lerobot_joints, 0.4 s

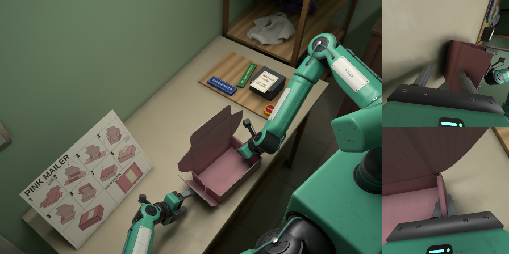R joints 88 25 -128 119 -150 68 -65, 519 -96 27, 56 2 -83, 4 -100 0, 9. L joints 58 67 -89 108 129 -39 7, 478 221 62, 3 -81 -59, 2 -59 81, 70. Torso joints 671. Base. Camera -1 525 1253, 49 -36 -80, -65 -75 -6
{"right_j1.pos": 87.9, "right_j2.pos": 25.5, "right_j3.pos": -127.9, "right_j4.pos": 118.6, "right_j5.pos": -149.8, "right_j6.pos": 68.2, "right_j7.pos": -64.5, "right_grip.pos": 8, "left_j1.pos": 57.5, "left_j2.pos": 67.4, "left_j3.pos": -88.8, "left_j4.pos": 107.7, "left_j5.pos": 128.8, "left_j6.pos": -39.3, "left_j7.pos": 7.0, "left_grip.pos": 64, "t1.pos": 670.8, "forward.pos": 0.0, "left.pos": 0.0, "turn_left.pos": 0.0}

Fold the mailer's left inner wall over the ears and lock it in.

{"right_j1.pos": 87.2, "right_j2.pos": 25.2, "right_j3.pos": -128.2, "right_j4.pos": 118.5, "right_j5.pos": -151.7, "right_j6.pos": 69.2, "right_j7.pos": -63.5, "right_grip.pos": 0, "left_j1.pos": 62.5, "left_j2.pos": 62.0, "left_j3.pos": -92.1, "left_j4.pos": 111.8, "left_j5.pos": 118.4, "left_j6.pos": -34.6, "left_j7.pos": 22.4, "left_grip.pos": 52, "t1.pos": 670.5, "forward.pos": 0.0, "left.pos": 0.0, "turn_left.pos": 0.0}
